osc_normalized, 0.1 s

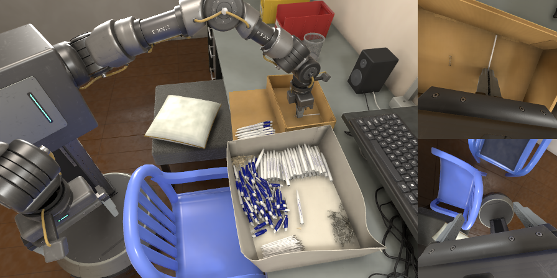R 456 19 203, 0 0 -100, 0 -100 0, 110. L 476 767 17, 10 14 -98, 80 -61 0, 2. Camera 760 101 687, -49 40 -78, 67 74 -4

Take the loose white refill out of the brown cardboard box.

[0.000, 0.000, 0.000, 0.000, 0.000, 0.000, -1.00, 0.000, 0.002, 0.009, 0.000, 0.000, 0.000, 0.94]
